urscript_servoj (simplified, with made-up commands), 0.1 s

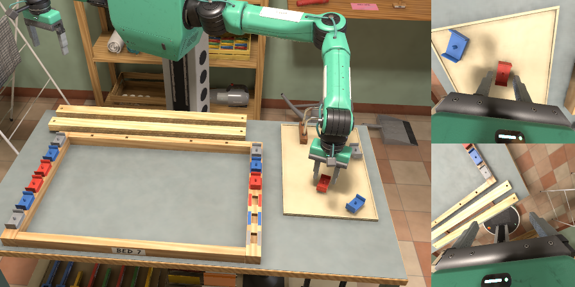R joints 115 36 -89 110 -66 97 -105, 486 -120 321, 0 0 -100, 0 -100 0, 110. L joints 65 97 -79 79 -84 77 -15, 382 784 57, 0 0 -100, 5 -100 0, 44. Torso joints 594. Base. Camera 1377 935 1012, -67 -35 -65, -46 89 0
right: servoj([2.0041, 0.6349, -1.5576, 1.9189, -1.1479, 1.7008, -1.8260])
right: rq_move(0)
left: servoj([1.1303, 1.6956, -1.3796, 1.3796, -1.4693, 1.3401, -0.2677])
left: rq_move(153)
set_torso([0.594])
set_base([0.000, 0.000, 0.0000])

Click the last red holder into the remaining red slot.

left: servoj([1.1052, 1.6863, -1.4063, 1.3722, -1.4575, 1.2897, -0.2710])
set_base([0.000, 0.000, -0.0001])
